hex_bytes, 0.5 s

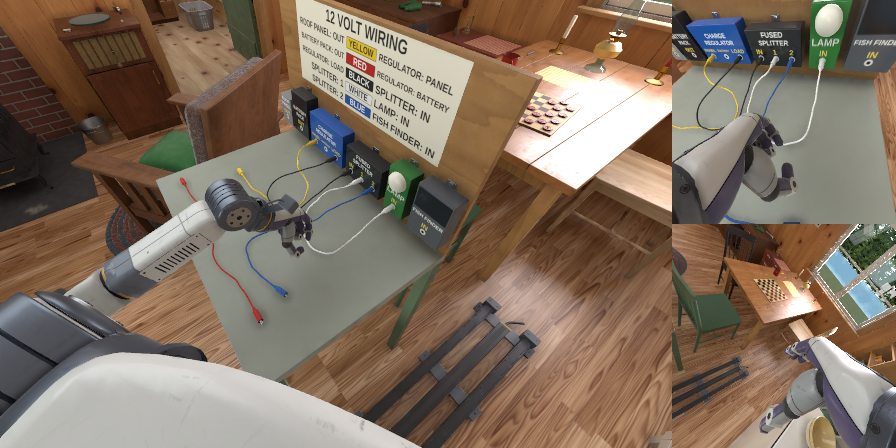R 601 60 69, 0 100 0, 41 0 91, 96, tips 15 -12 123, 21 106 124, 4 106 125, -13 107 122, -28 104 102. L -71 541 379, 34 90 -27, -31 -17 -94, 16, tips 17 -25 106, 17 -69 107, 6 -44 74, -10 -40 66, -21 -39 59. Base. Head 24 50. Camera 620, 0 77 64, 100 0 0

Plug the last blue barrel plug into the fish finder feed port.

80080080080080080000080080080080080080080080080080080080080080080049EB668876F9875D95D3E800800800800800800800800800800800800800800800800800800800800
